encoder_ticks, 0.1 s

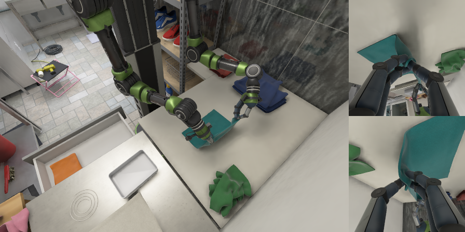R joints -17 1 101 -3 -54 -138, 553 -21 976, 13 44 -89, -97 24 -3, 0, tips 0 -5 145, 12 5 147, -12 5 147. L joints 12 5 96 47 -69 146, 556 188 976, 3 -42 -90, 90 -38 21, 0, tips 0 7 145, 12 -6 147, -12 3 144. Torso joints 769. Base. Camera 757 -376 1710, -46 33 -82, 61 80 -2
1849,2065,3195,2015,1437,476,0,0,-5,145,12,5,147,-12,5,147,2190,2102,3136,2587,1264,3705,0,0,7,145,12,-6,147,-12,3,144,769,0,0,2048

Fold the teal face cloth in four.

1850,2065,3194,2016,1439,471,0,0,20,129,12,-17,135,-12,-17,136,2189,2103,3134,2586,1264,3707,0,0,-18,130,12,17,135,-12,15,136,769,0,0,2048
